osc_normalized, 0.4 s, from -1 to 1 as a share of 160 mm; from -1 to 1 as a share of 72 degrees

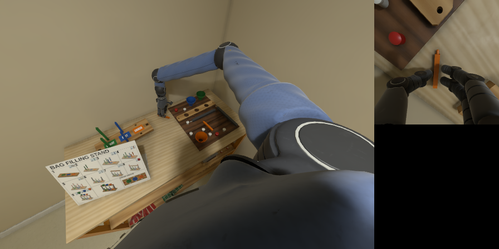R 851 -254 54, 3 4 -100, -67 75 1, 17, tips 0 -21 177, 15 19 179, -15 19 178. Base. Head -31 53. Camera 122 -46 867, 51 -31 -80, -52 -85 0

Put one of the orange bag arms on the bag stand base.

[0.010, -0.001, -0.141, -0.001, -0.013, -0.007, 0.77, 0.000, 0.000, 0.000, 0.000, 0.000, 0.000, 0.000, 0.000, 0.000, 0.000, 0.000, 0.000, 0.000, 0.000]
